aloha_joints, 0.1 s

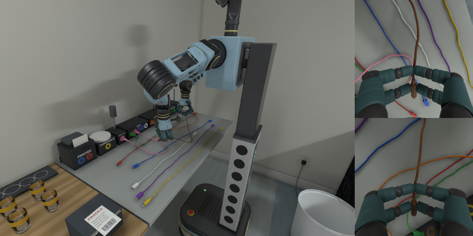R joints 62 40 -102 111 60 -69 30, 341 -108 64, -4 4 -100, 66 75 0, 0, tips 19 -6 109, 19 7 109, -19 11 107, -19 -11 107. L joints 30 81 -79 133 50 -62 27, 245 270 75, -3 -4 -100, -84 55 0, 0, tips 19 5 108, 19 -7 109, -19 -11 108, -19 11 108. Torso joints 801. Base. Camera -230 947 566, 47 -79 -40, -85 -52 2
[0.518, 1.409, -1.378, 2.325, 0.870, -1.084, 0.479, 0.00, 0.019, 0.005, 0.108, 0.019, -0.007, 0.109, -0.019, -0.011, 0.108, -0.019, 0.011, 0.108, 1.085, 0.694, -1.787, 1.934, 1.049, -1.213, 0.516, 0.00, 0.019, -0.006, 0.109, 0.019, 0.007, 0.109, -0.019, 0.011, 0.107, -0.019, -0.011, 0.107, 0.801, 0.000, 0.000, 0.000]

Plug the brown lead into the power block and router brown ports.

[0.615, 1.066, -1.384, 2.191, 0.852, -1.297, 0.310, 0.00, 0.019, 0.000, 0.104, 0.019, 0.002, 0.102, -0.019, -0.004, 0.103, -0.019, 0.004, 0.103, 1.121, 0.716, -1.815, 1.869, 1.094, -1.170, 0.218, 0.00, 0.019, 0.000, 0.104, 0.019, -0.003, 0.102, -0.019, 0.004, 0.103, -0.019, -0.004, 0.103, 0.801, 0.000, 0.000, 0.000]
